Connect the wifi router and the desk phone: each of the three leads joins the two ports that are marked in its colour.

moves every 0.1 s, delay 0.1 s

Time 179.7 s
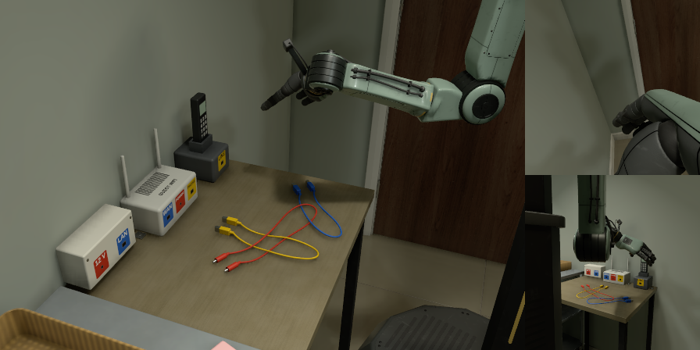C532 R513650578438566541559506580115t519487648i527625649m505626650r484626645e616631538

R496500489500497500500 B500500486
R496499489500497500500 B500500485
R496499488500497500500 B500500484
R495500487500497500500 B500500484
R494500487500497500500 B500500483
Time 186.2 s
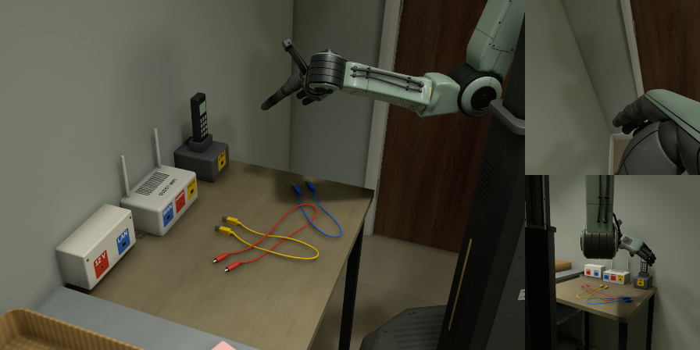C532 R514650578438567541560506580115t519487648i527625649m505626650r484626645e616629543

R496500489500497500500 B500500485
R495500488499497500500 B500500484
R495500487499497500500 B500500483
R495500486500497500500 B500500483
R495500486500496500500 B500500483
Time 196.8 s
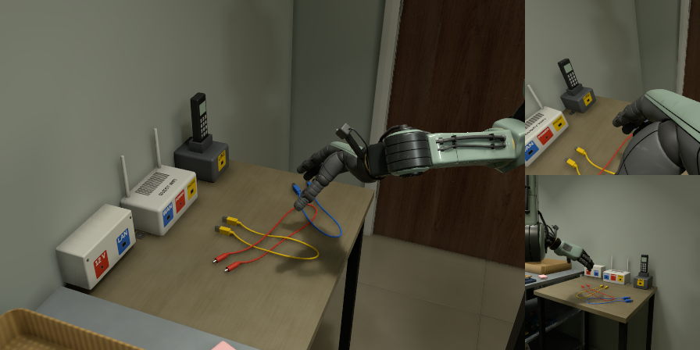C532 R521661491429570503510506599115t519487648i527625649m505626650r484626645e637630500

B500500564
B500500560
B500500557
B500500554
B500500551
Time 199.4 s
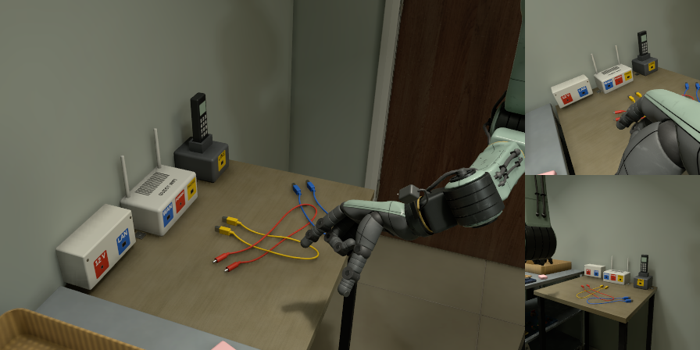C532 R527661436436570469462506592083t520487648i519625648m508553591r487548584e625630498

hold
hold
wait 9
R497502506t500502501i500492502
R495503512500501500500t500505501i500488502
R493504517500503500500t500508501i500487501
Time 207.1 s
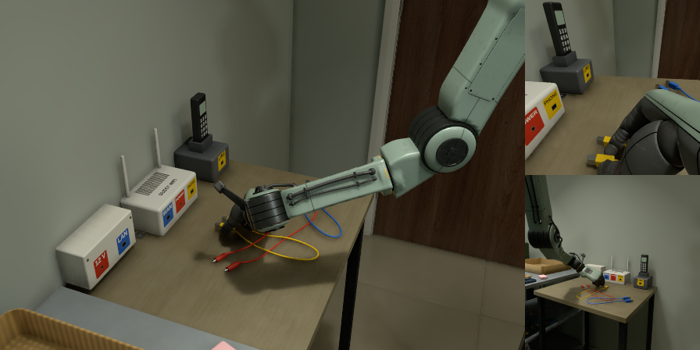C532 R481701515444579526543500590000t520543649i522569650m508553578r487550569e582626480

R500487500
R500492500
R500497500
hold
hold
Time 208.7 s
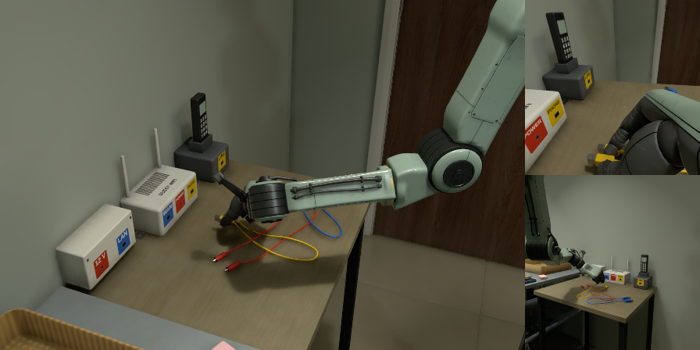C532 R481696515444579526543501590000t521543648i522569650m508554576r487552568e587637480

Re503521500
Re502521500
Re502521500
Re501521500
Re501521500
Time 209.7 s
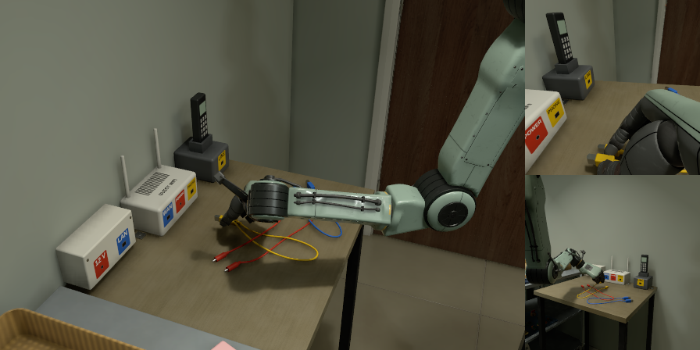C532 R481696515444579526543501590000t521543648i522569650m508554576r487552568e588660480

Re499510500
hold
Re500505500
hold
hold
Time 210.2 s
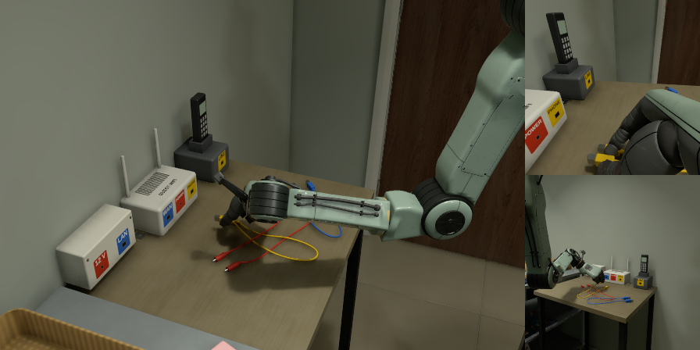C532 R481697515444579526543500590000t521543648i522569650m508554576r487552568e588665480

hold
Rt503510498
hold
hold
hold
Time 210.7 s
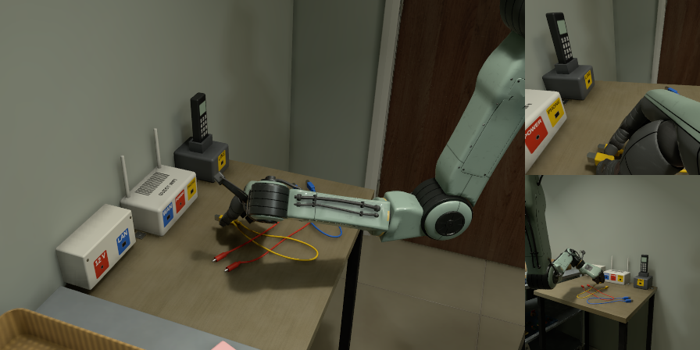C532 R481696515444579526543500590000t522543649i522569650m508554576r487552568e588665480

R500495503498500501500
R500490505495500501500
R500491506491501502500
R499494506488502503500t500509497
R500496508485502504500
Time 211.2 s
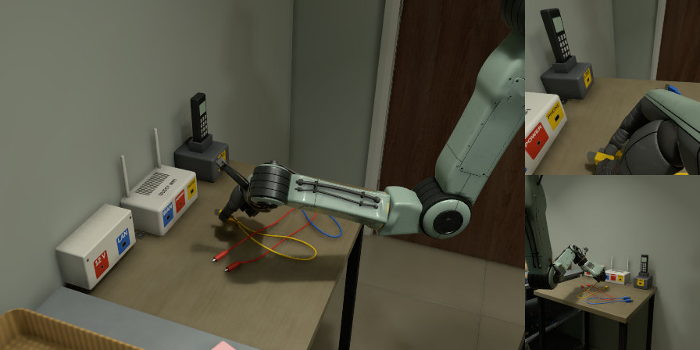C532 R481694516443579520543508590000t523543649i522569650m508554576r487552568e588665481

R500496508483501504500
R500496509483502505500
R499496510483502505500t501511497i501490497
R499498511482502504500
R499499511482502504500t501509497i501491497
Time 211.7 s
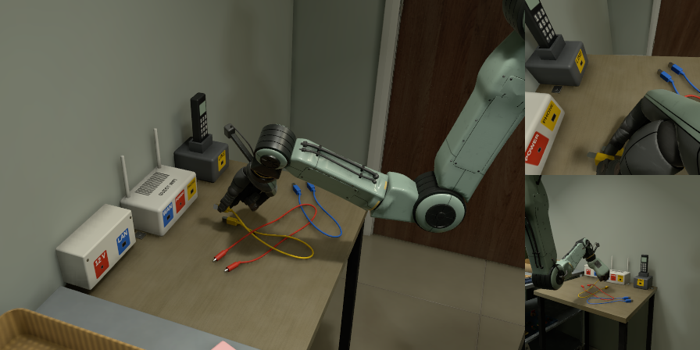C532 R481691520436576495544542579000t522543649i522569650m508554576r487552568e587665486

R499498511483502505500t501510497i502489497
R499499511483502505500t500509497i501490497
R499500512483502505500
R498500512483501504500
R498501512483501504500t501510497i502489497
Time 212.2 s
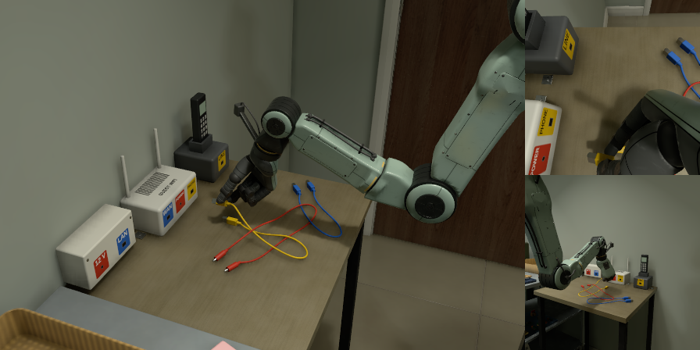C532 R480691526428565474542570558000t522543649i521570650m508554575r487552568e586664493

R499502512483502505500t501509497i501490497
R498502512482502505500t501511496i502488496
R498502512482502505500t501513496i502486495
R498503511483502504500t501509497i502491497
R498504511483502504500t501511497i502489497
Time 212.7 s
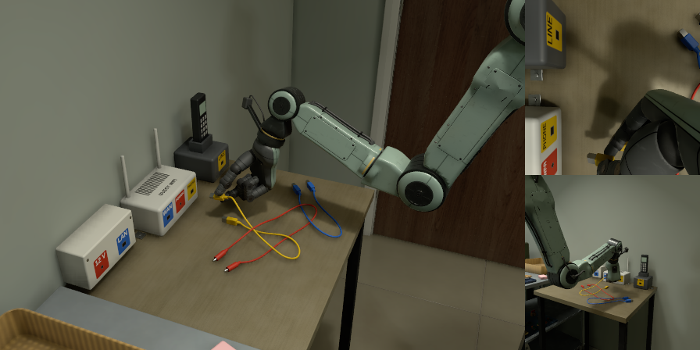C532 R478691531422548459537587533000t522543648i521569650m508554575r487552568e585663501

R497504511483502505500t501509497i501491497
R497504510483502505500t501511497i501489496
R497505509484502504500t501513496i502486495
R496505510485501504500t502515495i503485494
R495507512488501503500t502517494i503483494
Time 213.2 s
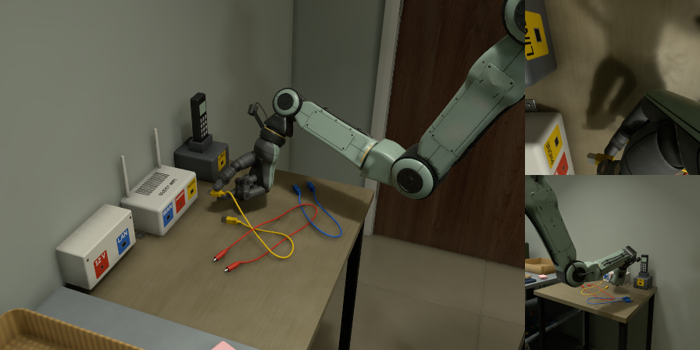C532 R476692536417524449529596499000t522543649i522569650m508554575r487552568e584661508

R492509513491501502500t501511497i502489497
R491510511t501509497i501491497
R491509508t501510497i501490496
R495505504500501500500t501509498i501491497
hold
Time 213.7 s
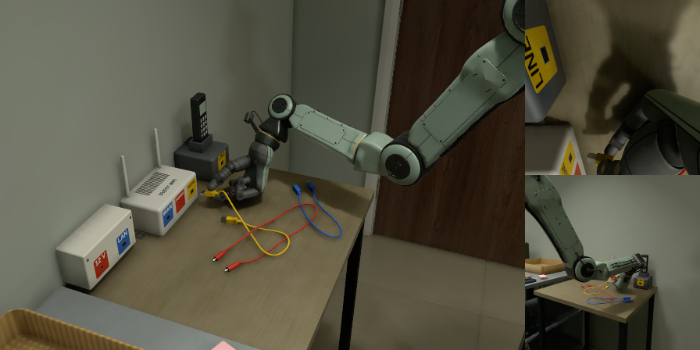C532 R472696542416516448526596488000t522543649i522569650m508554575r487552568e579657515

hold
hold
hold
hold
hold
R500500499
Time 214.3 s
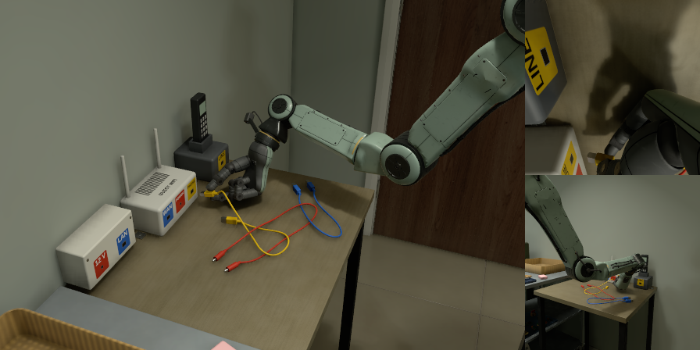C532 R472697542416516448526596487000t522544649i521570650m508554575r487552568e579657515

hold
hold
hold
R495500502505500504500
R491500503509500506500
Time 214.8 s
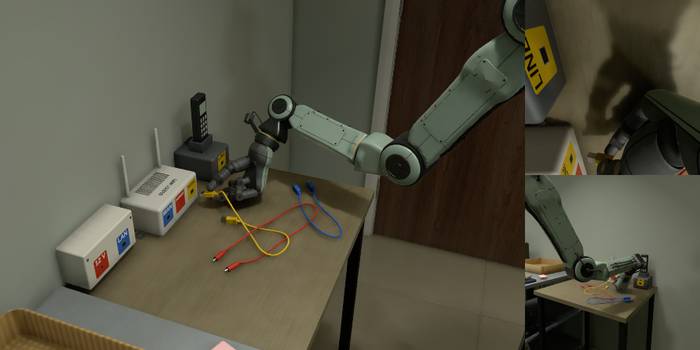C532 R471697542416516449525596488000t522544649i521570650m508554575r487552568e579657515

R491500502507501504500t501510497i502489497
R492500503t500509497i501490497
R493500503
R494500502
R496500501
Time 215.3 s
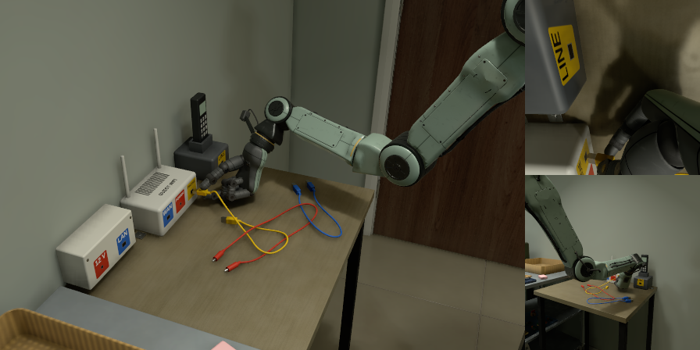C532 R467697544415515450520598496000t521543649i521570651m508554575r487552568e578657515

R497500501
R497499501
R498500501
R498501501
R497501502501500500500t501511497i502488496
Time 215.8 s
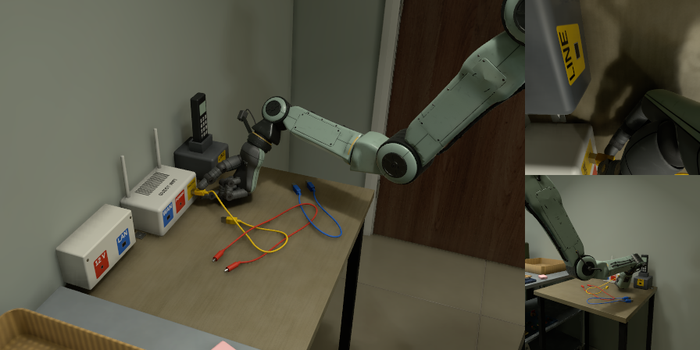C532 R465697544415515450520598496000t521544649i521570651m508554575r487552568e577656515

R497501502t502513496i502486495
R497502501502500499500t503514495i503484494
R496501501t503516494i503482493
R495501501502499500500t504518493i504480492
Rt504519493i504479492
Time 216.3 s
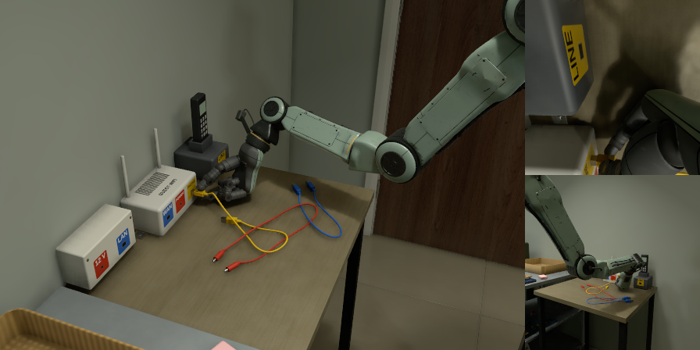C532 R465698545415517450521598498000t520544648i521569650m508554575r487552568e576655516

R498500501
hold
hold
R497500501t504523491i503475489m500500501
R496499500t506534484i506464481
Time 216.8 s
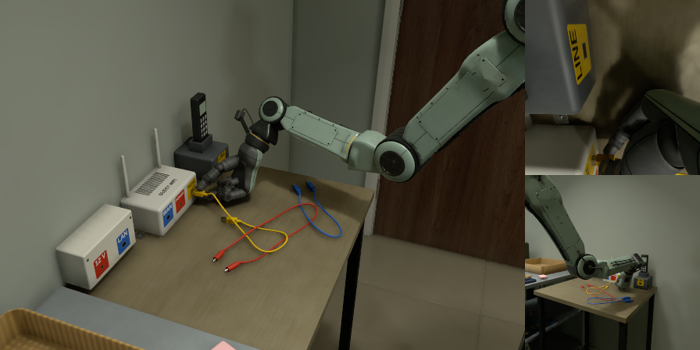C532 R464698545415518450521598499000t520545648i523569650m508554575r487552568e576655516

R495499500t507536483i506462479
R494499501500501500500i505461479
R493499501
R492499500
R491498500
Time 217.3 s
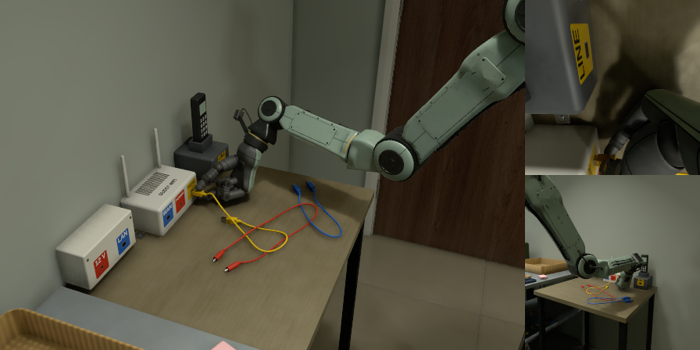C532 R464698545415518450521598499000t519546648i522569650m508554576r487552568e575655516

R490498500
R490498500
R490498500
R490498499
R489498499t505536483m500500499
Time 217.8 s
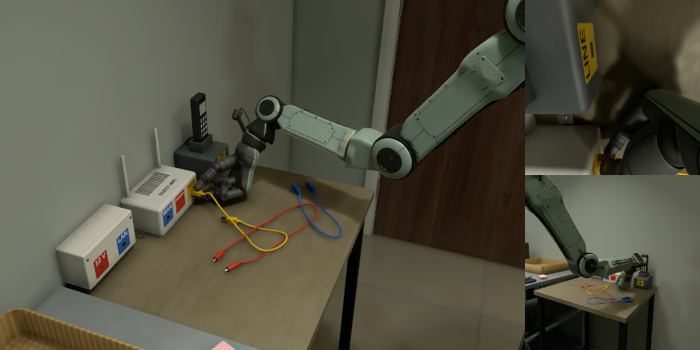C532 R462698545415518450521598499000t519546647i522569650m508554576r487552568e574654517

hold
hold
R493499498t505527488i506470486
R497499498t502509497i502489497
R498500498t500499500i501500500
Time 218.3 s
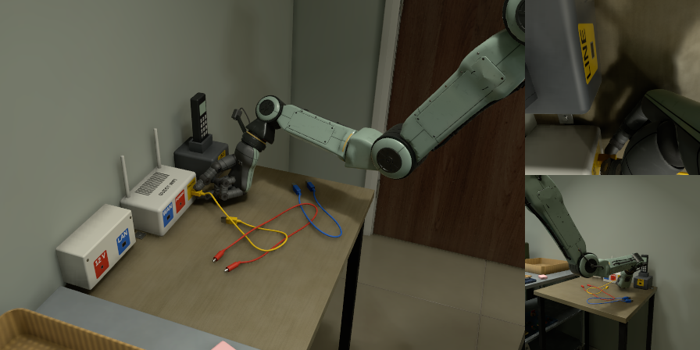C532 R462698545415518451521598499000t518546647i521570650m508554575r487552568e574654517

R499500498i500501500
R500500499
R501500499t500499500
R504500501t500497500i500502500
R508499502t500493500i499505499m500498503r500499503
R512497504t501492501i499506499m500500505r500497507
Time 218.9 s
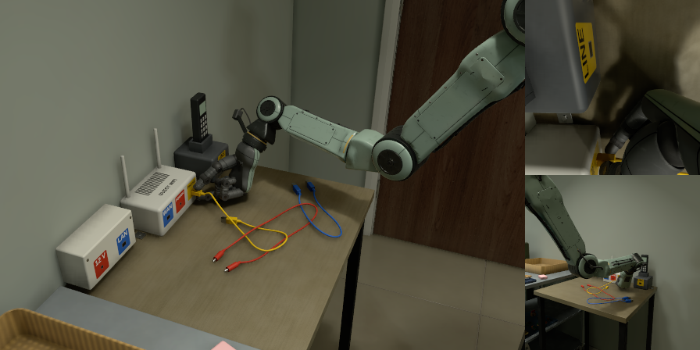C532 R463698545415518450521598499001t518543648i521573651m508554575r487552568e575655516

R514496505t501495501i499503500m500499510r500497508
R516493504m500501506r500498508
R517489503i500499500m500500503r500500505
R517489502m500500503r500500503
R515489500500499500500m500500503
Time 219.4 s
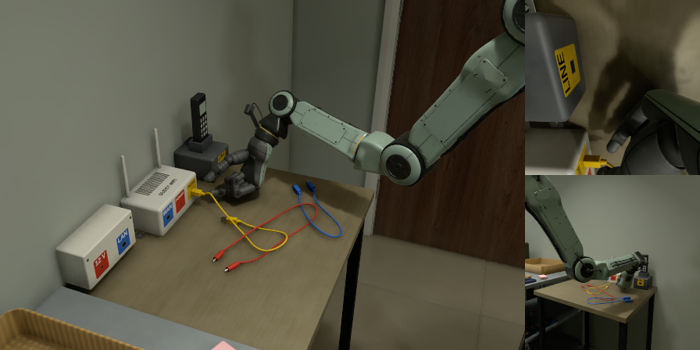C532 R470695547415518451521598499010t519536649i520578651m508553584r487548577e580657515

R514489496503498500500r500500501
R513488492506498499500t500499500m500500503
R510490491510498498500
R508493492514496498500
R506495492517495498500
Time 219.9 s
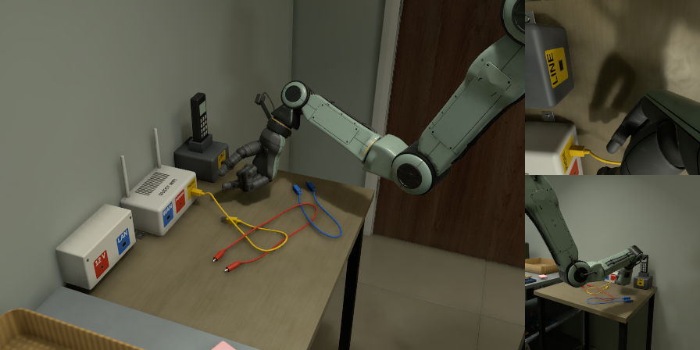C532 R479689545416524451523597509010t519535649i521577650m508553589r487548579e585661511

R506496492518496497500
R507496491518496497500
R508497490518495497500
R508497490517496497500
R508497490517496498500
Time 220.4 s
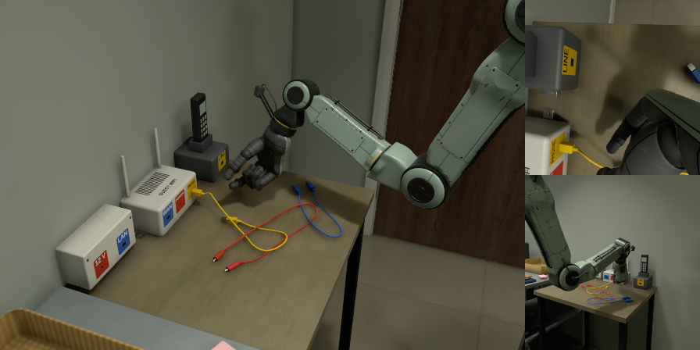C532 R483687541423545455526587543011t519535649i521577650m508553589r487548579e589664503

R508498489518495498500
R508499489518495497500
R508499489518496497500
R508500489518496497500
R507501489517496497500
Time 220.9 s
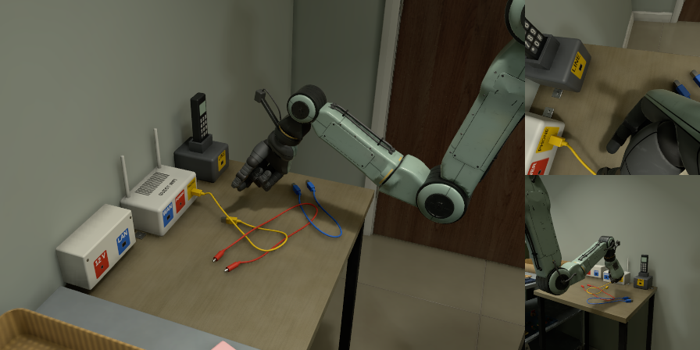C532 R488687535429562468525565572011t519535649i521577650m508553589r487548579e595666494

R507502489517496498500
R507502489518496498500
R507502490518496497500
R507503490518496497500
R506505490517496498500
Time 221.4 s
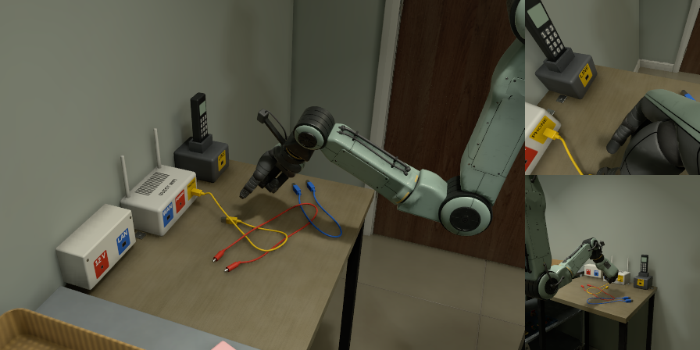C532 R493688530435574486521536591011t519535649i521577650m508553589r487548579e604668487

R506506491516496498500
R506506492516496497500
R505507492514496498500
R505510493511497499500
R504513495
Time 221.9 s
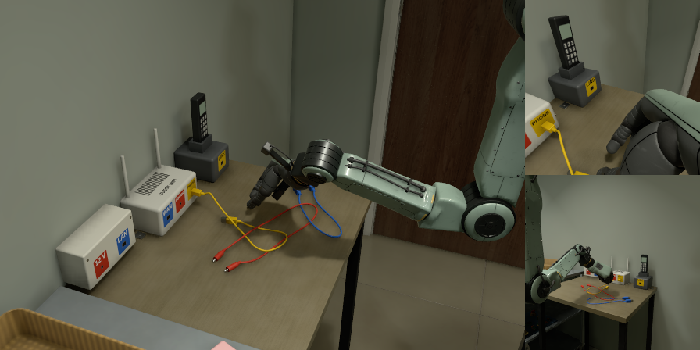C532 R496691526439579505515505599011t519535649i521577650m508553589r487548579e613669484

R503514496501500500500
R502509498
hold
hold
hold
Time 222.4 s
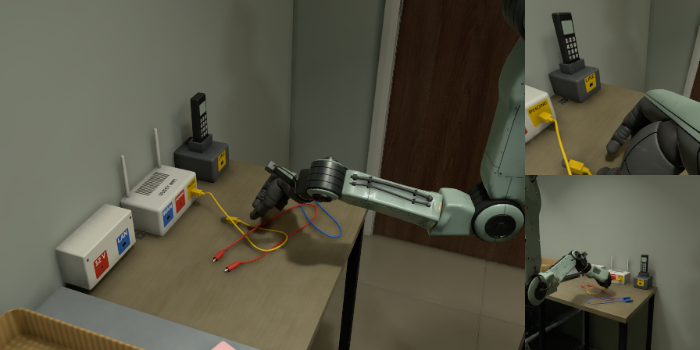C532 R497696525439579508514500599011t519535649i521577650m508553589r487548579e616669484

R492502501500502500500
R484504501500505500500
R478508501500505500500
R477511501
R482512501500501500500
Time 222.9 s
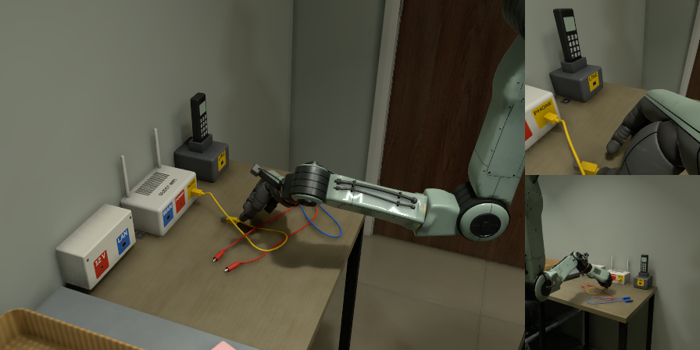C532 R490699525440579512519500598011t519535649i521577650m508553589r487548579e609669484

R488512501
R492510501
R496507501
R499504501
hold
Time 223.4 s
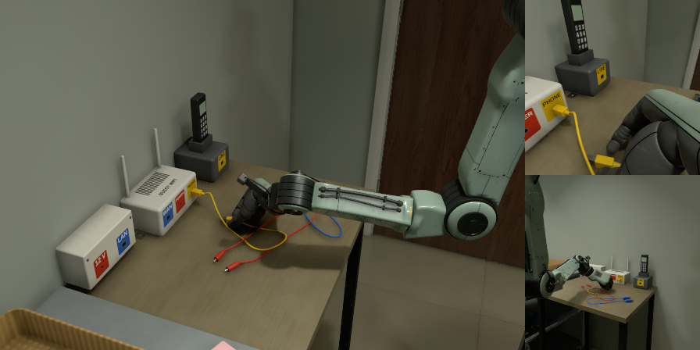C532 R485704526440579512520500598010t520535649i521577650m508553589r487548579e602668484

R500502500
Rt499500500
Rt499501500i500498500
Rt499504500i500495500
hold
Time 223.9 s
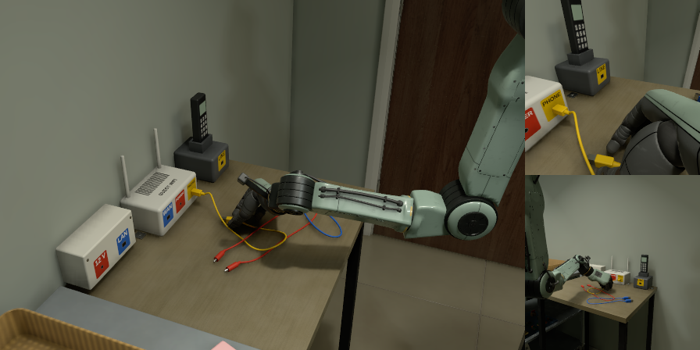C532 R485704526439579512520500598010t520536649i521576650m508553589r487548579e602668484

Rt499505500i501495500
Rt499505500i501495500
R500502501t499505500i501495500
Rt499506500i501495500
Rt499502499i500499499
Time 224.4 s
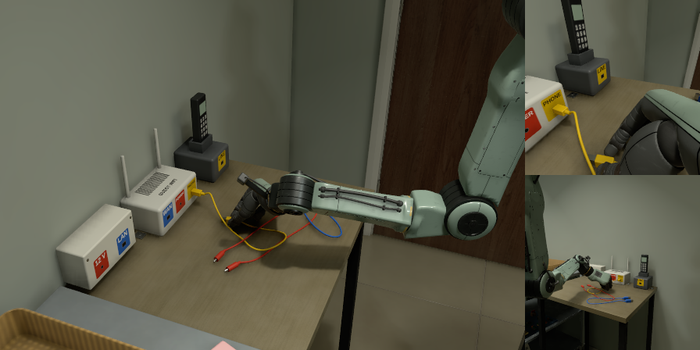C532 R485704526439579512520500598002t521540649i522569651m508553589r487548579e602668484

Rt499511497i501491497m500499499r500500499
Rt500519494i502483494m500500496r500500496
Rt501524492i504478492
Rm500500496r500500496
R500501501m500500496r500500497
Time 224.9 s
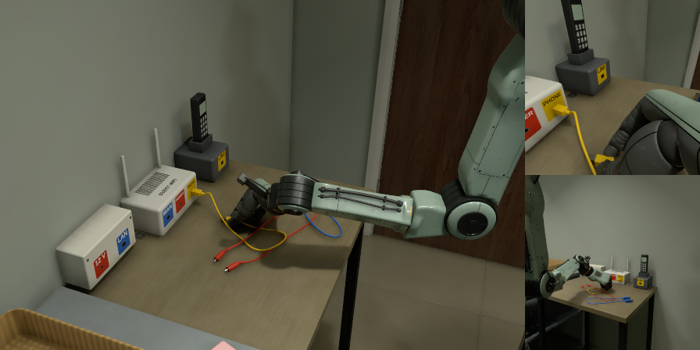C532 R485704526439579512520500598000t521542649i523567650m508553585r487548576e602668484

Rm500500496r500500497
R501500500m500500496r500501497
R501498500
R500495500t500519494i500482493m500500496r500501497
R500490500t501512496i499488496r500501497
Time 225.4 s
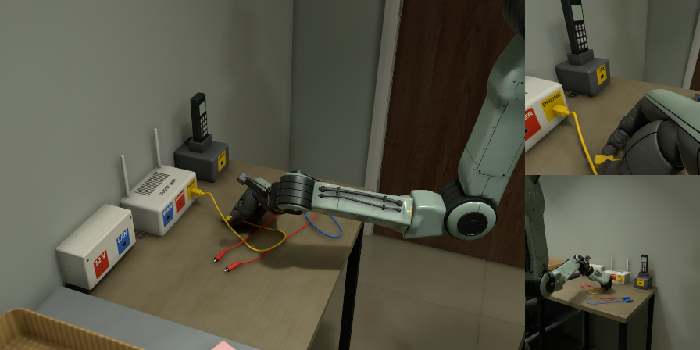C532 R485704526440579512520500598000t520543649i525567651m508553580r487549572e602668484

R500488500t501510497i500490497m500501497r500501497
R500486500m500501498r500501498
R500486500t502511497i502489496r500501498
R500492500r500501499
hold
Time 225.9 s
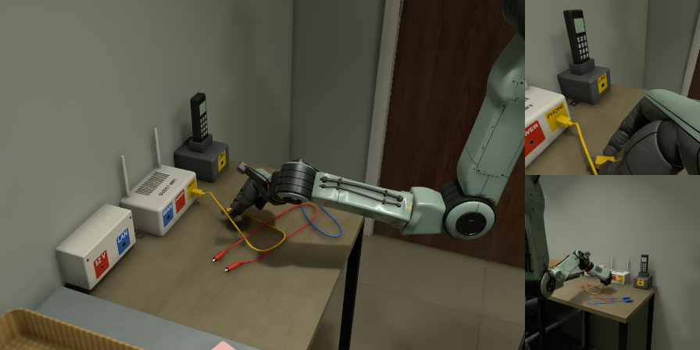C532 R485697526440579512520500598000t519542649i522568651m508554576r487551567e602668484

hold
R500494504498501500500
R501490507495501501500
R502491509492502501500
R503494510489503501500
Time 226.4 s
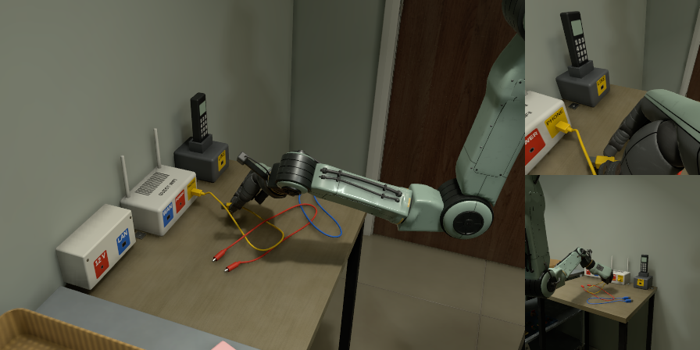C532 R485694528439579509521505598000t519542649i522568651m508554576r487551567e601668485

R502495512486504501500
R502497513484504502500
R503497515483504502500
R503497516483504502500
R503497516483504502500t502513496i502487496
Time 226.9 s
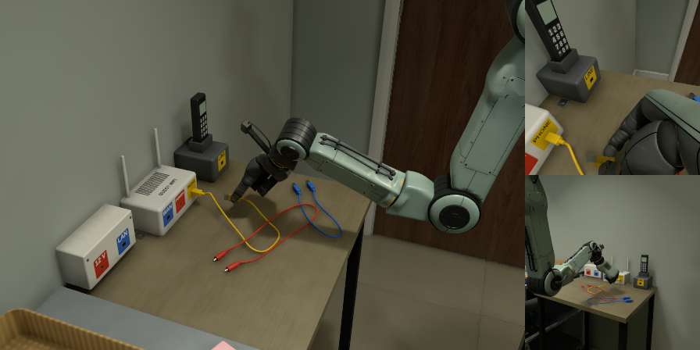C532 R486692534436577491527534590000t519542649i522568651m508554576r487551567e597667488

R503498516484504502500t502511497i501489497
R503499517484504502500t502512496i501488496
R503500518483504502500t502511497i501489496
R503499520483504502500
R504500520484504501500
